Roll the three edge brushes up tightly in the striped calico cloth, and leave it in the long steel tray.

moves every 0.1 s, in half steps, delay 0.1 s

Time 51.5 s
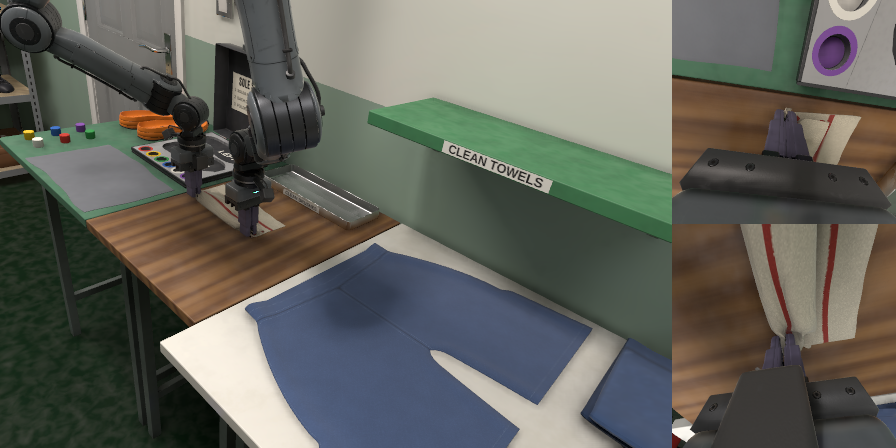C529 R461648492502600502570498571008e482552416 L418649533501600500571500570005e342550517

hold
hold
R505486507495500506500 L506486505495500506500
R512472513487500512500 L512470513490500512500
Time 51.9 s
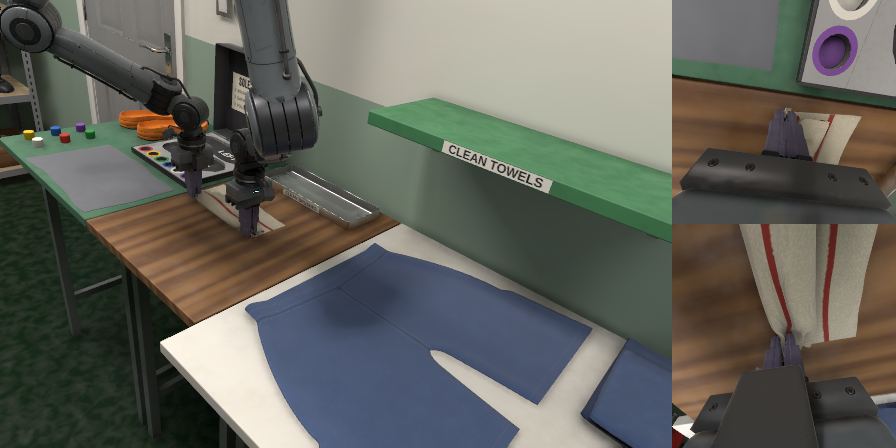C529 R461647492501600500571499571008e481552416 L418648533500600499571501570005e342550517

R526468522482500518500 L525464524486500517500
R532470527479500522500 L531468532482500521500
R537482531476500522500 L537480534478500523500
R535498535475500523500 L538496535476500525500
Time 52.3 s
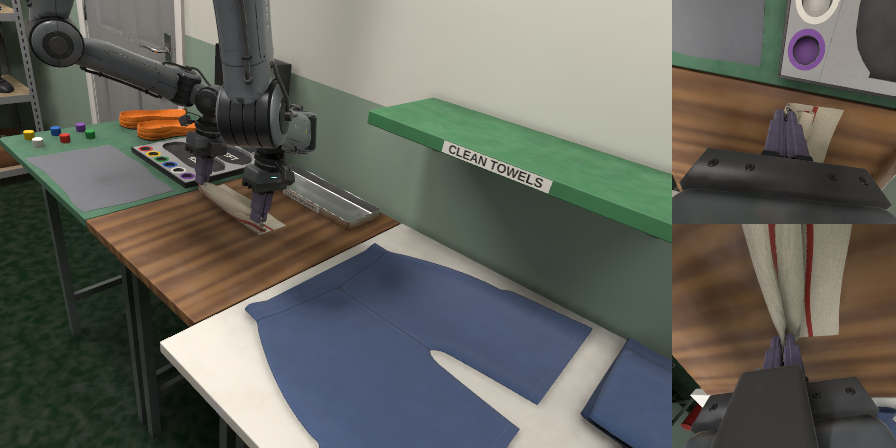C529 R466641497486598487570519569007e470555425 L424641539487598487570518569005e357554510

R531514537478498523500 L538512535476500525500
R528524535480498520500 L538522532479500522500
R525526526486500514500 L532528524487500515500
R518526518489500509510 L520528520491500511510
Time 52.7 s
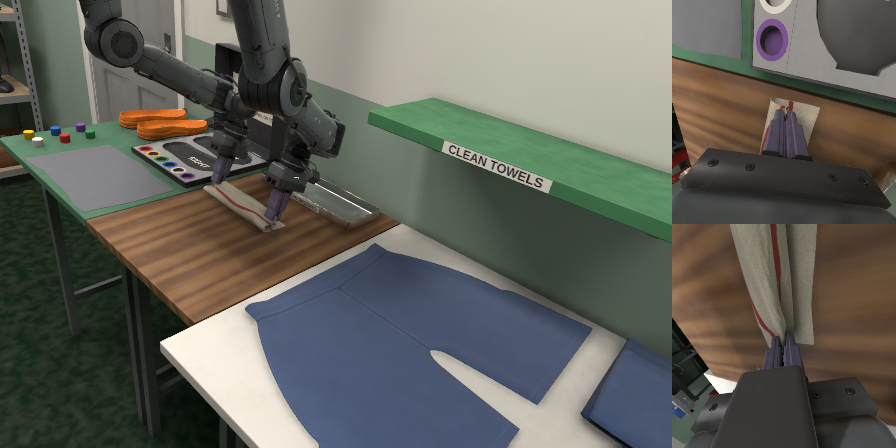C529 R473644505471591471564541565007e474550451 L432644547471591471565541564004e383554519

R512518508496500505507 L509518511
R507506504 L505506507
R503504497 L500502500
hold
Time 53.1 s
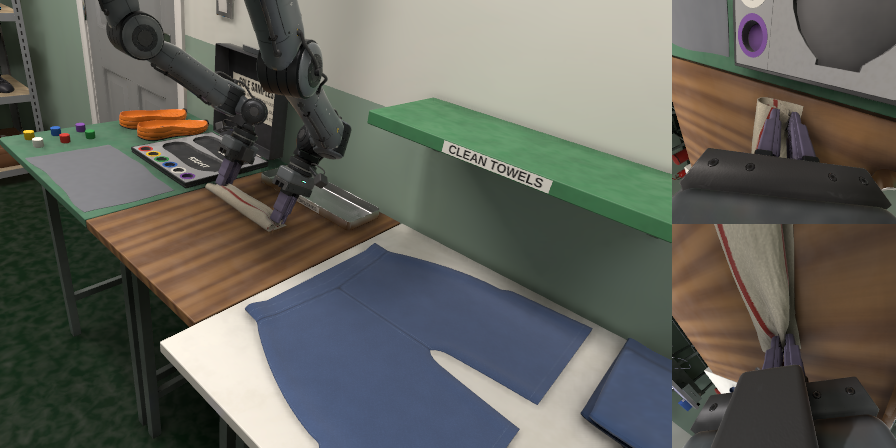C529 R476647507468589468563545563012e480544462 L434648549468589468563546563014e391551528

hold
hold
hold
hold
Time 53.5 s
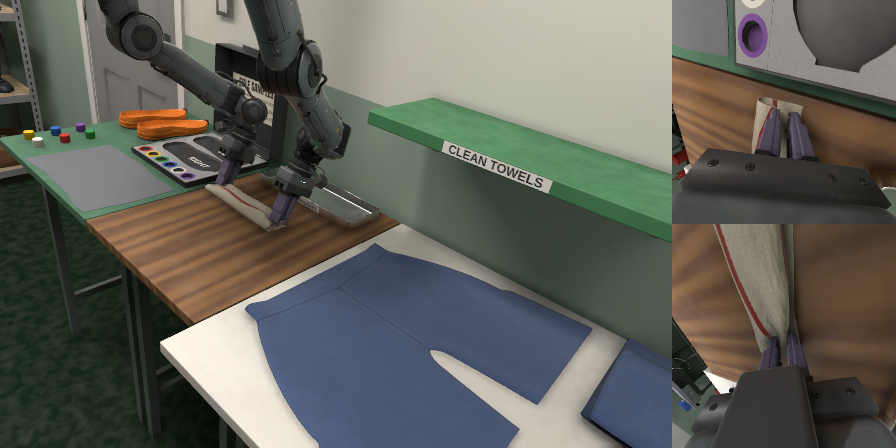C529 R476647507468589468563545563014e480544461 L434647549468589468563545563014e390551528

hold
R505482507 L506484505
R511464512500500500512 L512464510501500498512
R511454509506500492500 L511454509508500491500
